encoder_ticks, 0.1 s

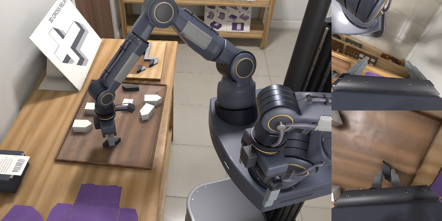R joints -6 50 -3 86 -24 48 22, 534 -170 34, -1 0 -100, 3 100 0, 24. L joints -34 -26 -17 120 -27 92 20, 230 280 296, 0 0 -100, 0 100 0, 110. Torso joints 464. Base. Camera 534 646 930, -18 -70 -69, -97 26 -1
1985,2616,2013,3030,1778,2592,2300,24,1660,1748,1852,3418,1746,3092,2273,110,464,0,0,2048

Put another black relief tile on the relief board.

1985,2616,2013,3030,1778,2592,2300,9,1660,1748,1852,3418,1746,3092,2273,110,464,0,0,2048
